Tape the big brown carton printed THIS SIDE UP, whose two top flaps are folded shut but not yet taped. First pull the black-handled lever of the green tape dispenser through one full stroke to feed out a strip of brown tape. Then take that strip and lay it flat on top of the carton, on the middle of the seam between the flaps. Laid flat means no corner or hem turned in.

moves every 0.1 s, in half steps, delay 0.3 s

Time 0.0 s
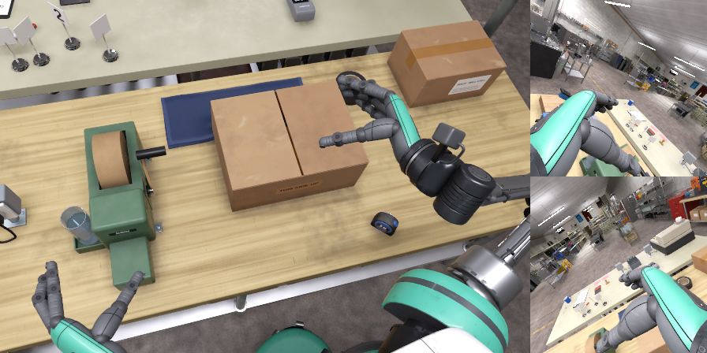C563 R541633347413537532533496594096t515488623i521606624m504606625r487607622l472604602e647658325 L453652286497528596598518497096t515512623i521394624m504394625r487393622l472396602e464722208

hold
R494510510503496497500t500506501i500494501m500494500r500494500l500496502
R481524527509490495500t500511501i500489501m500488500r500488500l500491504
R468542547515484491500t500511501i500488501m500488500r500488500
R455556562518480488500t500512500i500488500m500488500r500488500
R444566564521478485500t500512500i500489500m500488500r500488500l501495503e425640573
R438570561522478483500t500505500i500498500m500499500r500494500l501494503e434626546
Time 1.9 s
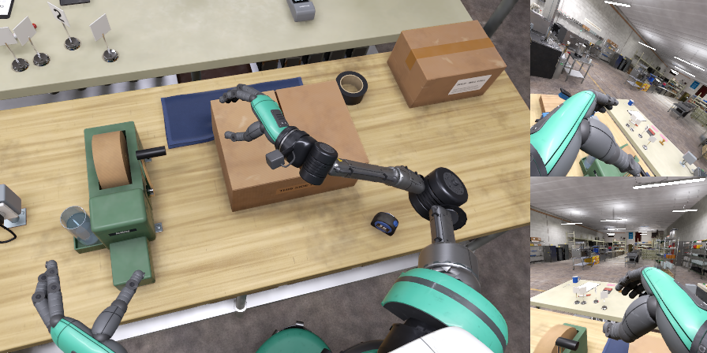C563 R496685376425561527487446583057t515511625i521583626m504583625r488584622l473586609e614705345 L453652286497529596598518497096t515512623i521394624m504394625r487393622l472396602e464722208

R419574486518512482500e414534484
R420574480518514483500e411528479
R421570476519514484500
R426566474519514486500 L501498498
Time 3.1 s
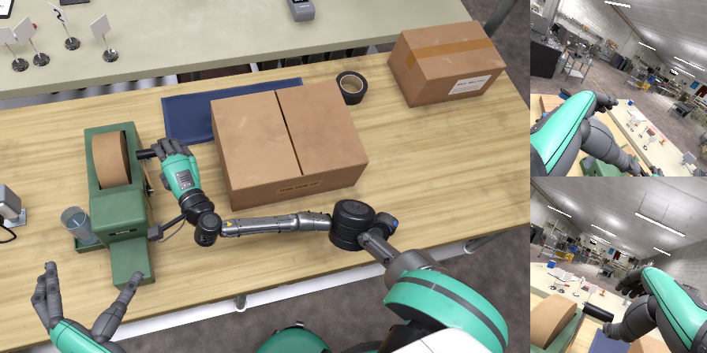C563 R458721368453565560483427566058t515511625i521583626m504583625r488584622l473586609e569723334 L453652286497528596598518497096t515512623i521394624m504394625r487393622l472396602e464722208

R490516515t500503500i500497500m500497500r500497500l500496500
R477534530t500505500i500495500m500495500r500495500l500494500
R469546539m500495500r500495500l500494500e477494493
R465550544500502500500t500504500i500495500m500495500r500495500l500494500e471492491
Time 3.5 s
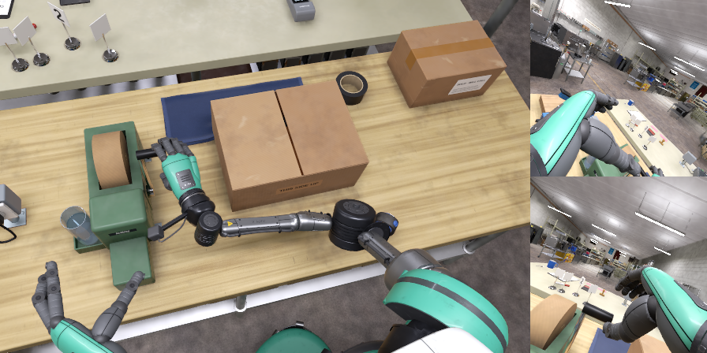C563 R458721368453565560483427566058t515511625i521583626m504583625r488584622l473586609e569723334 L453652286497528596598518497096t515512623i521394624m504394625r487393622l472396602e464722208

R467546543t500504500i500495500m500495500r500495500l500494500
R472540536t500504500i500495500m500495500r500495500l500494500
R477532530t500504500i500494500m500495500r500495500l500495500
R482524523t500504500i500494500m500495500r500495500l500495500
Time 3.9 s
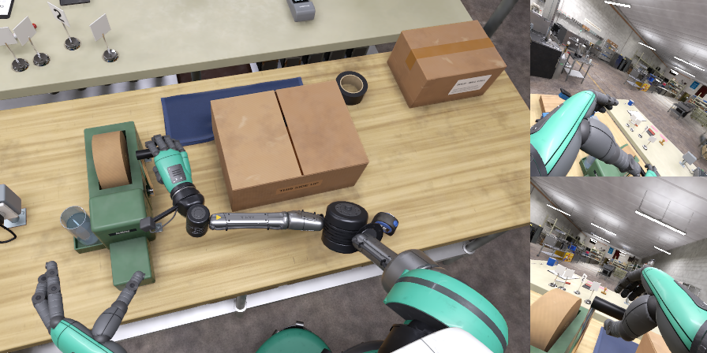C563 R451731377454565560483427566046t515516625i521577626m504577625r488578622l473578609e565722332 L453652286497529596598518497096t515512623i521394624m504394625r487393622l472396602e464722208

R490512513t499504500i500494500m500495500r500495500l500495500
R498504504t499505500i500494500m500495500r500495500l500495500
Rt500505500i500494500m500495500r500495500l500495500
Rt500505500i500494500m500495500r500495500l500495500
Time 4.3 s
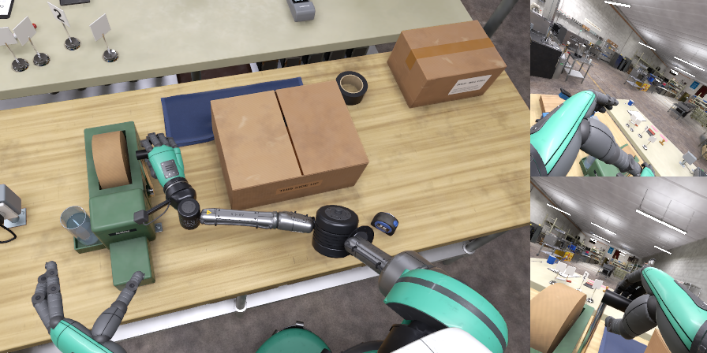C563 R446737383454565560483427566035t516520625i521570626m504571625r488572622l473571609e559721329 L453652286497528596598518497096t515512623i521394624m504394625r487393622l472396602e464722208

Rt500505500i500494500m500495500r500495500l500495500
Rt500505500i500494500m500495500r500495500l500495500
Rt500506500i500494500m500495500r500495500l500496500
Rt500505500i500499500m500495500r500495500l500495500
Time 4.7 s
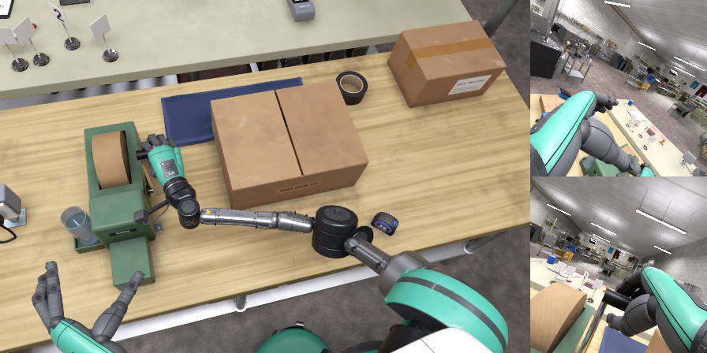C563 R446737383454565560483427566021t515527625i521562626m504564625r488565622l472564609e558721329 L453652286497528596598518497096t515512623i521394624m504394625r487393622l472396602e464722208

Rt500506500m500494500r500495500l500495500
Rt500506500i500500499m500494500r500494500l500495500
Rt500506500m500494500r500494500l500501500
Rt500506500m500495500r500494500l501502500
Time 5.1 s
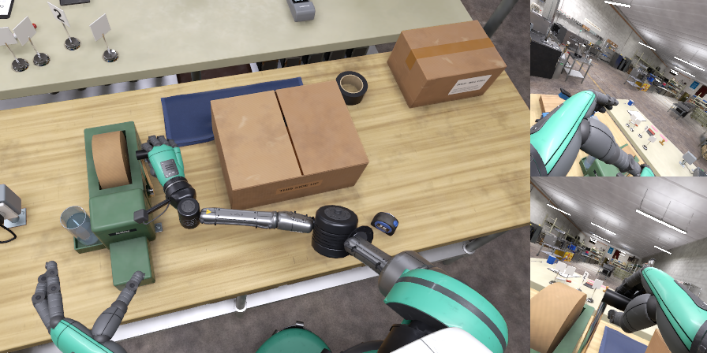C563 R446737383454565560483427566012t515532625i521560626m504559626r488560622l472559609e558721329 L453652286497529596598518497096t515512623i521394624m504394625r487393622l472396602e464722208

hold
Rt501510496i500493498m500498498l501499500
Rt502520492i499488496m500496497
Rt503522490i499486495m500496497r500496498l500497499
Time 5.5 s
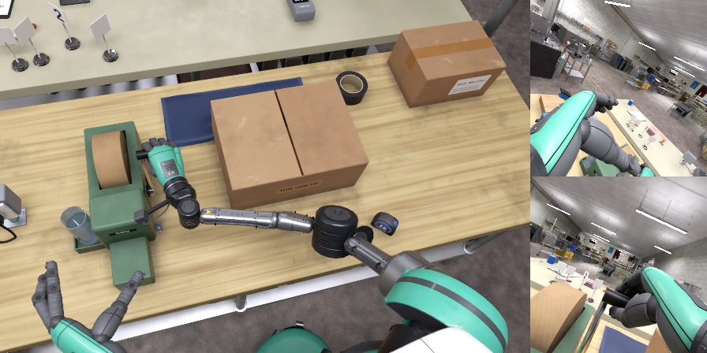C563 R446738383454565560483427566003t515538625i521561626m504551626r488552622l472559609e558721329 L453652286497529596598518497096t515512623i521394624m504394625r487393622l472396602e464722208

Rr501495498l500497499
R501492498
Rt502520491i499487495m501497498
R502492496499500502500t503523489i499486495m501496498
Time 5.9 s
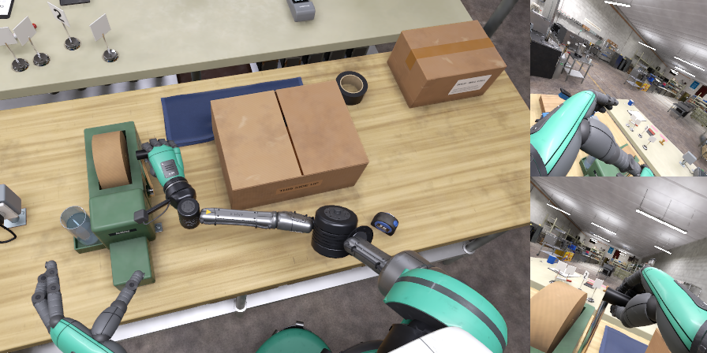C563 R446738383454565560483427566000t515542623i521558625m504549624r487551621l472558609e558721329 L453652286497529596598518497096t515512623i521394624m504394625r487393622l472396602e464722208

Rt503526487i499485494l501499500
Rt504528486i500484494
R502492490
R506490479t504527487r500497498l500498500
R509490463
R512492449
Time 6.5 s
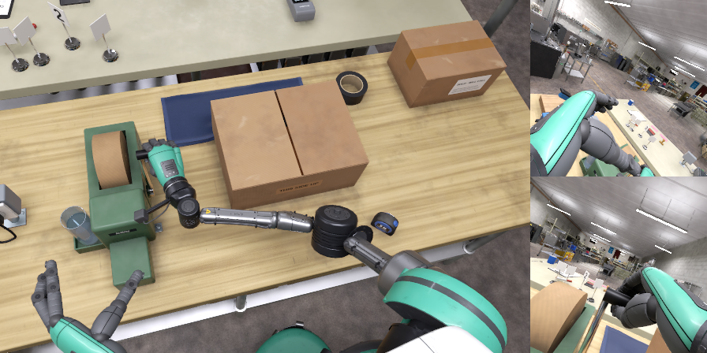C563 R446738383453565560483427566000t515542623i521557624m505549623r488549621l472556609e558721329 L452652286498529596598518497096t515512623i521394624m504394625r487393622l472396602e464722208

R515494437
R518500425e517518496
R519508417
R519514415
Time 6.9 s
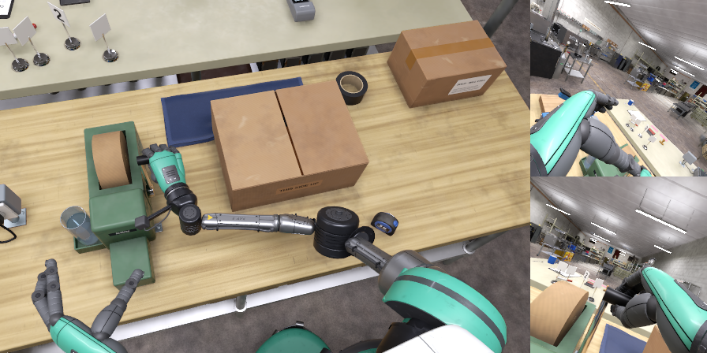C563 R448738377453565560484427566000t516543623i522557625m505549623r488549620l471554609e561724328 L452652287498529596598518497096t515512623i521394624m504394625r487393622l472396602e464722208

R519522415t503524488m500495498l501499500
R519532417
R516538422
R515542426i498483493m500494497
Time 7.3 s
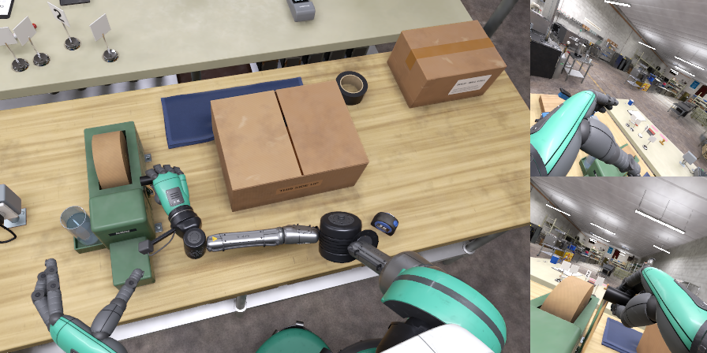C563 R451741365453565560484427566000t516544623i522557625m505549623r488548620l472554609e564728327 L452652287498529596598518497096t515512623i521394624m504394625r487393622l472396602e464722208

R515546432e504518480
R512548438
R511546446t503520489i500481492m501494496
R511546453
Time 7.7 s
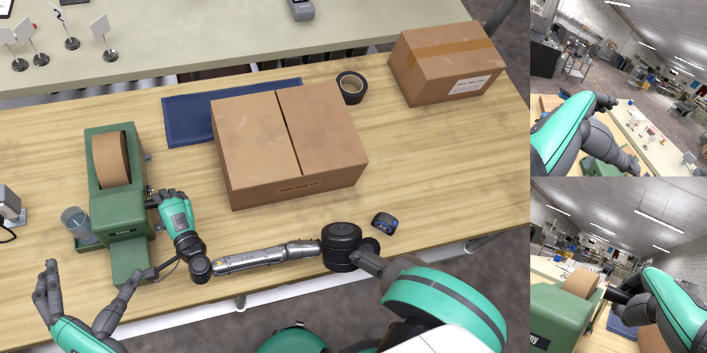C563 R454748353453564560485427566000t516546622i521558625m504549624r488549620l473553609e565733322 L452652287498529596598518497096t515512623i521394624m504394625r487393622l472396602e464722208

R508540460t502519491m501493496
R506538464t502521489i498483494m500496498r500499500
R505534467
R504532469
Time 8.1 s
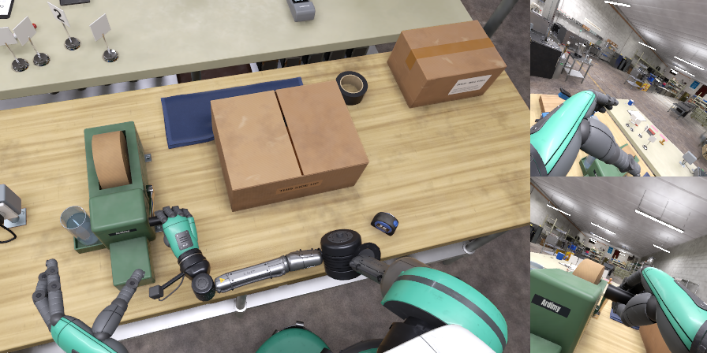C563 R456757345453564560485427566000t517548621i522559625m505548623r488549620l473553609e566736318 L453652287497529596598518497096t515512623i521394624m504394625r487393622l472396602e464722208

R504528474r501497499
hold
hold
hold
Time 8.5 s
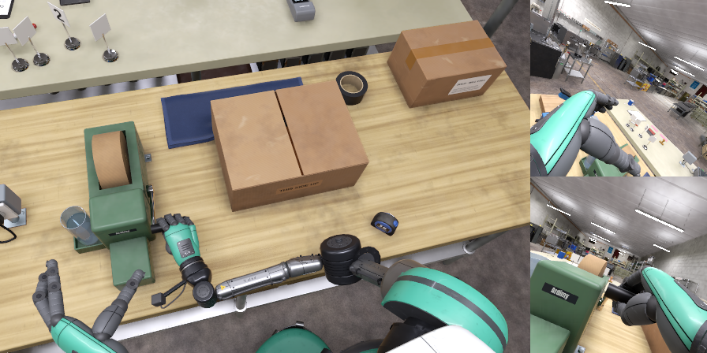C563 R457761342453564560485427566000t516550620i521560625m505549624r487551621l473553609e566737317 L453652287497529596598518497096t515512623i521394624m504394625r487393622l472396602e464722208

R502502486
R499488491
R498472499
R496462505
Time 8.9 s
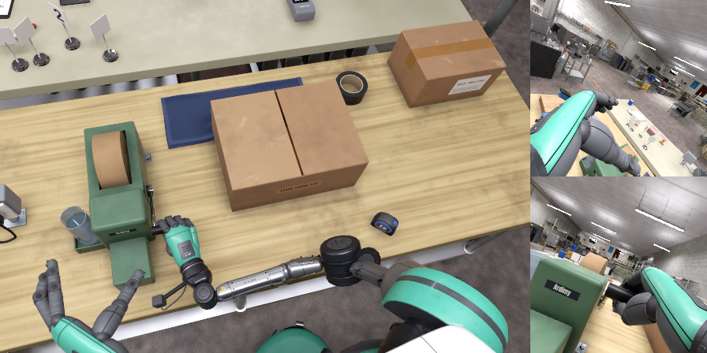C563 R457762342453565560485427567000t516550620i521561625m505549624r488551621l473553609e566738316 L453652287497529596598518497096t515512623i521394624m504394625r487393622l472396602e464722208

R494452515e496484520
R492446520e495480524
R492444525e494480521
R491444529
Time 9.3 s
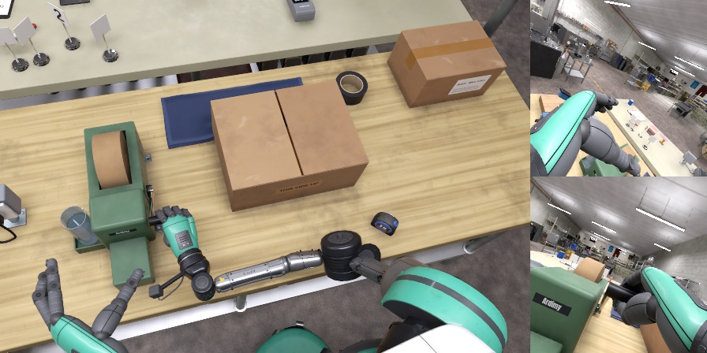C563 R456755347453566559484428567000t517552620i521561626m505549623r488551621l473553609e566736319 L452652287497529596598518497096t515512623i521394624m504394625r487393622l472396602e464722208

R488446534
R489448539
R487454542
R487458547t501514493i500485495m500496498r500498499
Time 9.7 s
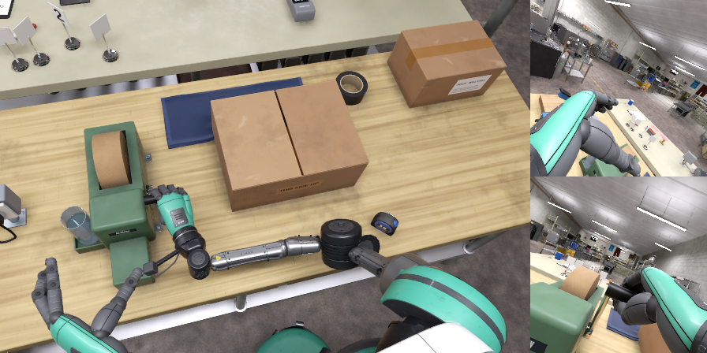C563 R453746358454566559484428568000t517552620i520561626m505549623r488551621l473553609e565731324 L452652287498529596598518497096t515512623i521394624m504394625r487393622l472396602e464722208

R487464547t500505498i500495499m500499500r500499500
R488468545t500501499i500501500m500501500r500501500
R489474539t500501499i499502500m500502500r500502500l500502500
R490482535t500502499i500503500m500503500r500502500e485478509
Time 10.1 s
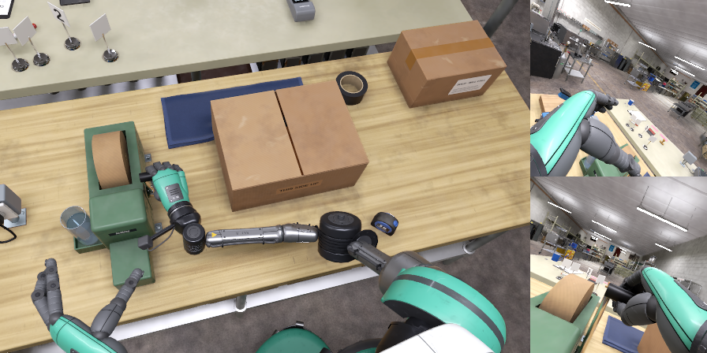C563 R449740372454566559483428567000t517549621i521560626m504548623r488550621l473553609e562726327 L452652287497529596598518497096t515512623i521394624m504394625r487393622l472396602e464722208

R493486527t501503498i500503500m500503500r500503500l501502500
R496490520t501499499i500506500m500508500r500505500l501508500
R497492512t500488500i500510500m500512500r499516500l502514500
R498494506t500478501i500514500m500525501r500518500l503519499
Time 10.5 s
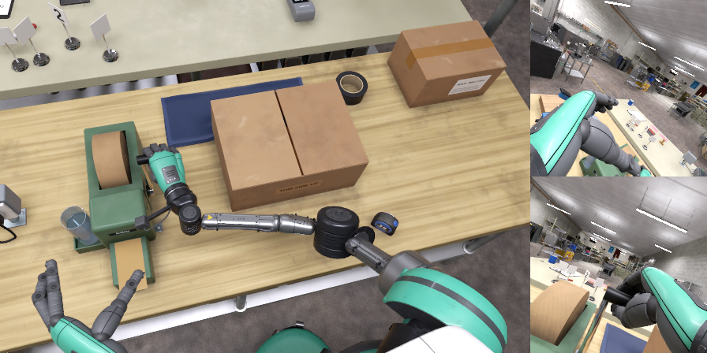C563 R447738380453565560484427567000t515542623i520563626m504551624r487553621l471555609e560722329 L453652287497529596598518497096t515512623i521394624m504394625r487393622l472396602e464722208

Rt500476500i501509500m500518501r501513500l501519499
R501502503t500484501i501503500m500510501r501509500l501509500
Rt500496501i500498500l500502500
Rt500502501
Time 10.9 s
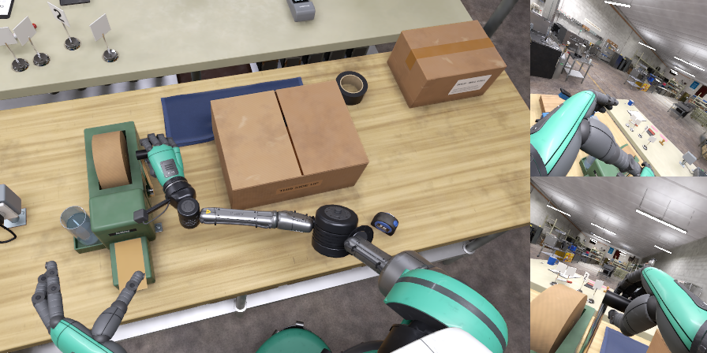C563 R446737383453565560484427566031t515527623i520575626m504570625r487569622l473572609e558721329 L453652286497528596598518497096t515512623i521394624m504394625r487393622l472396602e464722208

Rl500499500
hold
hold
hold
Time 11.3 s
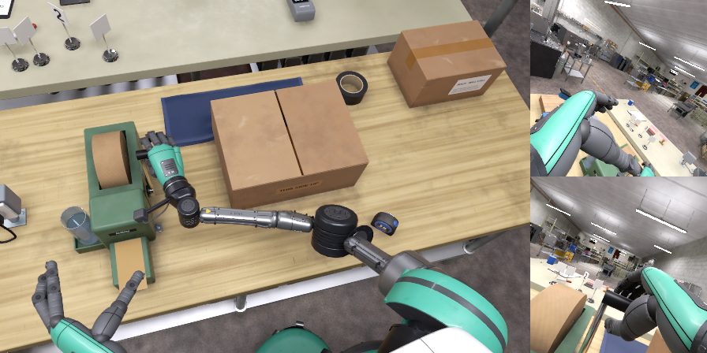C563 R446737383453565560484427566042t515518624i521575626m504575625r488575622l473577609e558721329 L453652286498529596598518497096t515512623i521394624m504394625r487393622l472396602e464722208

hold
R500502500
hold
hold
hold
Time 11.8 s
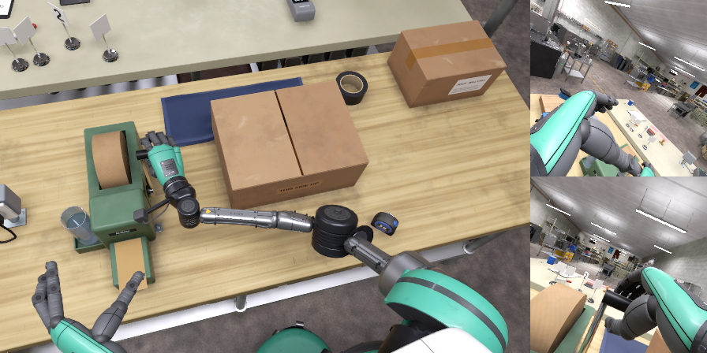C563 R446737383453565560484427566041t515519624i521575626m504575625r488575622l473577609e558721329 L453652286498528596598518497096t515512623i521394624m504394625r487393622l472396602e464722208

R509488489t500495500i500505500m500505500r500506500l500505500
R519474475t500490500i500509500m500510500r500510500l500507501
R530462465t500491500
R533456457
R530458463l500503500
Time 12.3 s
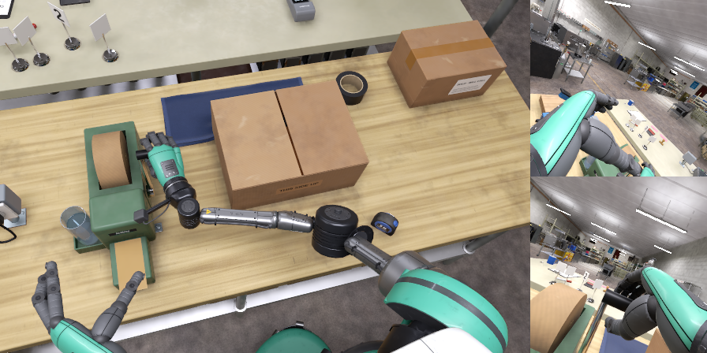C563 R447736382453565560484427566042t515518624i521576626m504576625r488576622l473578609e559721329 L453652286497528596598518497096t515512623i521394624m504394625r487393622l472396602e464722208

R522468472
R510484485
R502496494
hold
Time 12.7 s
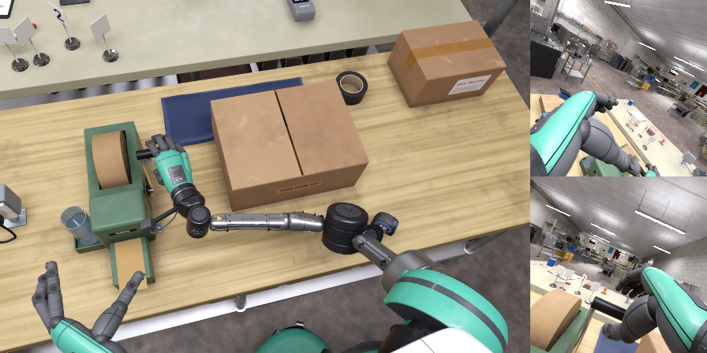C563 R454727374453565560484427566060t515509624i521584626m504585625r488585622l472586610e566723332 L453652286498528596598518497096t515512623i521394624m504394625r487393622l472396602e464722208

hold
hold
hold
Ri500502500m500499500
Rt500495501i499507501m500489498r500493499l500499500
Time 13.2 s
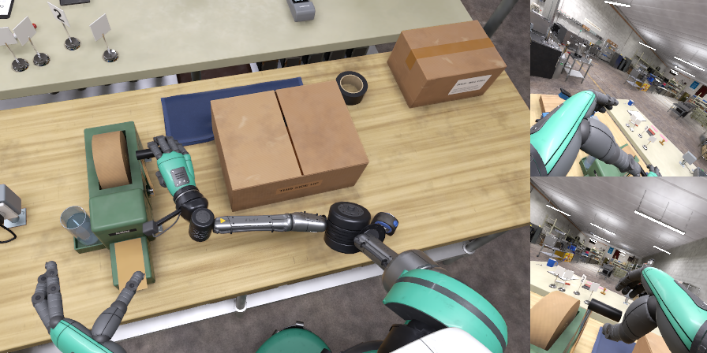C563 R454726372453565560484427566060t515509624i521584626m504585625r488585622l472587610e567723332 L453652286497528596598518497096t515512623i521394624m504394625r487393622l472396602e464722208

Rt500487501i497515500m500468479r500473489l502482499
Rt500482499i495517498m501462460r502457465l506458484
Rt500484498i496514497m502473455r502464450l506454462
Rr502483458l504473453
hold
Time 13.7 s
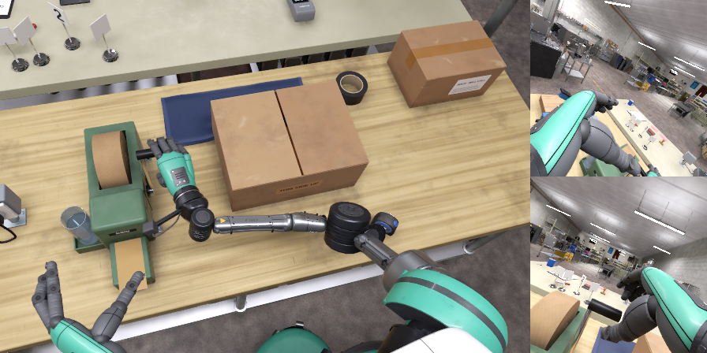C563 R454726372453565560484427566063t515500626i519595626m504562614r488567616l474576610e566723332 L453652286497528596598518497096t515512623i521394624m504394625r487393622l472396602e464722208

Rm500499496l500500488
Rr500500498l500501497
Rl500500498
R501500492t500508502i499490502r500500499
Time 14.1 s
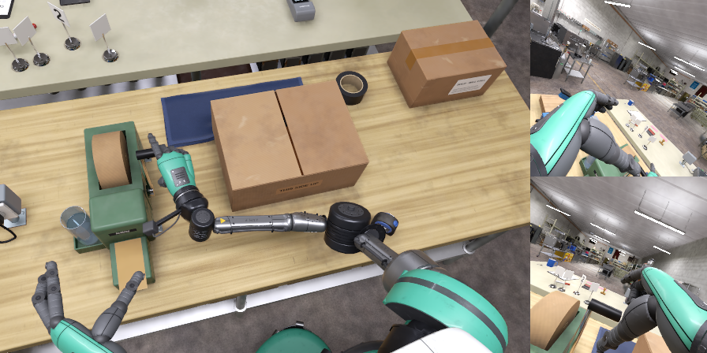C563 R454726372453565560484427566071t515488623i516605624m506544576r490540568l479539562e566723332 L453652286497528596598518497096t515512623i521394624m504394625r487393622l472396602e464722208

R500504468t500514502i499485502
R500510442500498500500t500515501i500484501e499510491
R500514416499496502500t500511500i500488500e498516484
R498516398498496504500t500508499i500489500e493522475
R497520391t500511500i500488500e487526469
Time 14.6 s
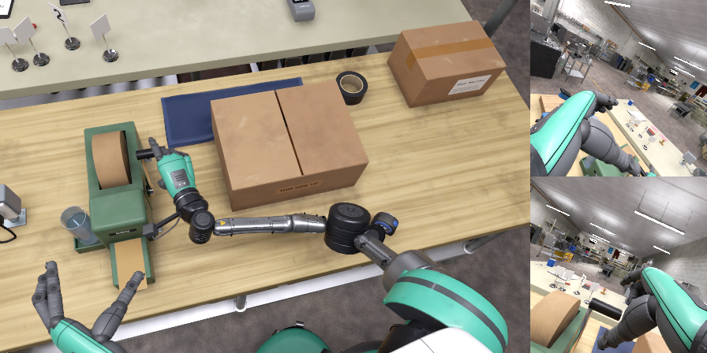C563 R455727368453565560484427566056t515498625i515594626m506543575r490540566l478539560e566725331 L453652286497529596598518497096t515512623i521394624m504394625r487393622l472396602e464722208

R499520392501498503500t500512500i500488500e484526465
R499520392501496503500t500511500i500488500e485524464
R499518392498496504500t500509500i500495500e482522460
R499520392498496504500t500509500i500494500e479522457
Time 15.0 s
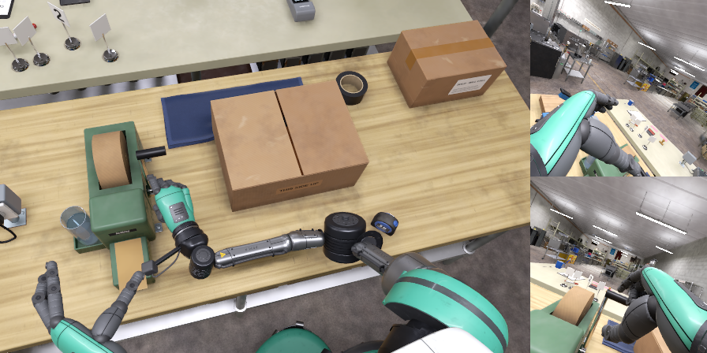C563 R454730349450564558484427566039t515508624i515581626m506543575r490540566l478539560e565728327 L453652286497528596598518497096t515512623i521394624m504394625r487393622l472396602e464722208

R496524393499496502500t500502499i500494499l501500499e477520452
R495532396499496502500t500499500i500499500e475520449
R491542401t500503500i500499500e475518445
R488558409499498502500t501512498i501490498m500501498r500500499l500500499e477516441
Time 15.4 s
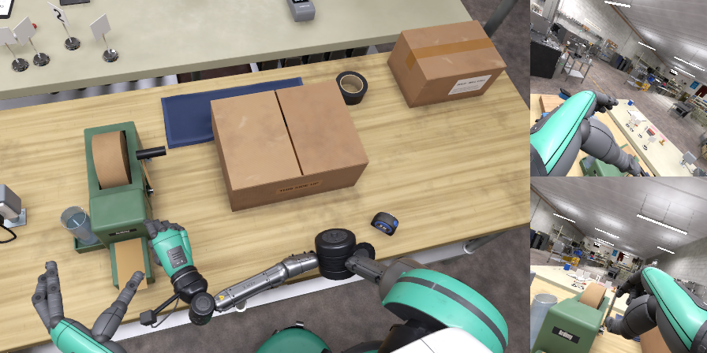C563 R454735323447563557484427566020t515522625i515570626m506543574r490540566l478539560e560735315 L453652286497529596598518497096t515512623i521394624m504394625r487393622l472396602e464722208

R481568419498496504500t500501500i500499500m500500499e478512442
R477584434t499500500m500501500r500501500l500500501e472500452
R474592453t499497501m500500501r500500501l500500501e461486463
R471592471e464484462
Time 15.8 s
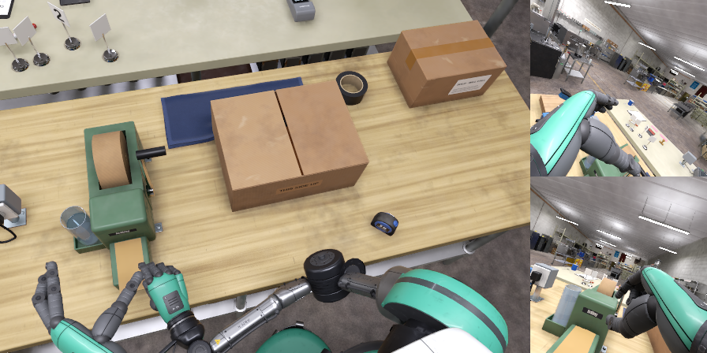C563 R452743304445562556484427566015t515525624i516567625m506543574r490540566l479539559e556737306 L453652286497529596598518497096t515512623i521394624m504394625r487393622l472396602e464722208

R472586484e473492455
R481566494e484498459
R487544499e491498470
R496522500
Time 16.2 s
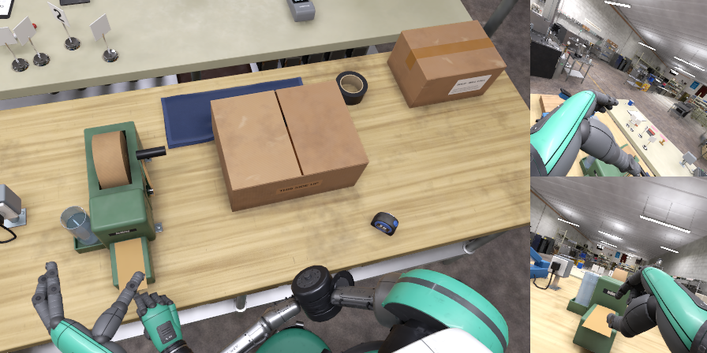C563 R446764293443561555484426566015t515525624i516568625m506544574r490540566l478539560e547736293 L453652286497529596598518497096t515512623i521394624m504394625r487393622l472396602e464722208

hold
R500500500
hold
hold
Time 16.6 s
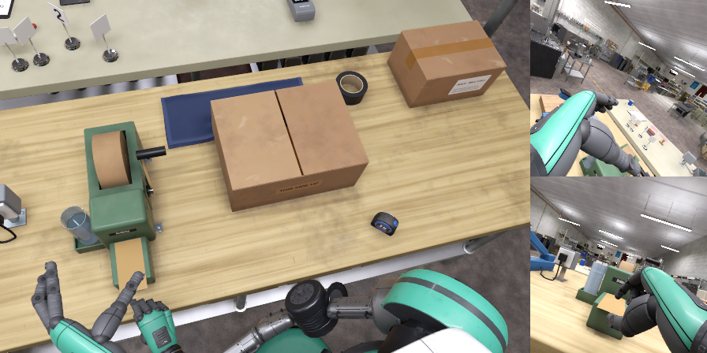C563 R443772292443562555484427566015t515525624i516568625m506544574r490540566l478539560e546735289 L453652286497528596598518497096t515512623i521394624m504394625r487393622l472396602e464722208

R500498500
hold
R498510510
R494524526
R491532537
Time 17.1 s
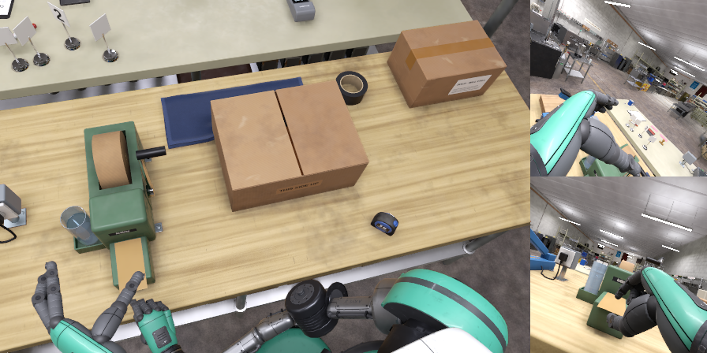C563 R443772292443562554483427566015t515525624i516568625m506544574r490540566l478539560e546735289 L453652286497528596598518497096t515512623i521394624m504394625r487393622l472396602e464722208

R491532544
R492524542
R491512537
R491504533
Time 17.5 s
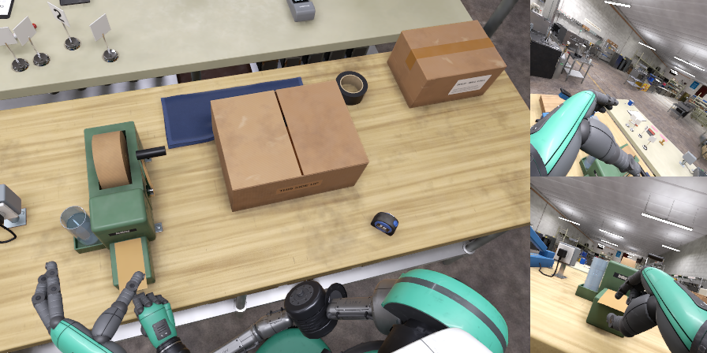C563 R442778298444562554483427566015t515525624i516568625m506544574r490540566l478539560e545735289 L453652286497528596598518497096t515512623i521394624m504394625r487393622l472396602e464722208

R492502531t500502500i499499500
R495500522t500506500i499495500
R498498510i500495500
R501494503t500505500i500494500
